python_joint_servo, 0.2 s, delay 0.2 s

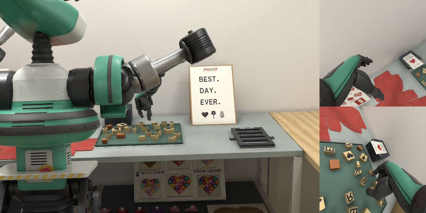R joints -25 118 22 114 92 -29 5, 532 -277 73, 7 -12 -99, 81 58 -1, 24, tips 15 20 124, 15 74 125, 6 43 74, -10 40 66, -21 39 60. L joints 115 15 -55 73 58 -108 46, 587 51 401, 0 0 -100, -100 0 0, 96, tips 15 12 123, 21 -106 124, 4 -106 125, -13 -107 122, -28 -104 102. Torso joints 185. Base. Camera -1196 -367 551, 97 2 -25, 1 -100 -4
right.servo_j([-0.443, 2.057, 0.387, 1.984, 1.613, -0.511, 0.088])
right.gripper.move(0.024)
right.move_thumb(0.015, 0.020, 0.124)
right.move_index(0.015, 0.074, 0.125)
right.move_middle(0.006, 0.043, 0.074)
right.move_ring(-0.010, 0.040, 0.066)
right.move_little(-0.021, 0.039, 0.060)
left.servo_j([2.007, 0.265, -0.957, 1.274, 1.021, -1.884, 0.796])
left.gripper.move(0.096)
left.move_thumb(0.015, 0.012, 0.123)
left.move_index(0.021, -0.106, 0.124)
left.move_middle(0.004, -0.106, 0.125)
left.move_ring(-0.013, -0.107, 0.122)
left.move_little(-0.028, -0.104, 0.102)
torso.move(0.185)
base.move(0.000, 0.000, 0.000)

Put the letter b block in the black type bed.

right.servo_j([-0.501, 2.078, 0.397, 1.972, 1.589, -0.449, 0.078])
right.move_middle(0.006, 0.043, 0.075)
right.move_ring(-0.010, 0.040, 0.067)
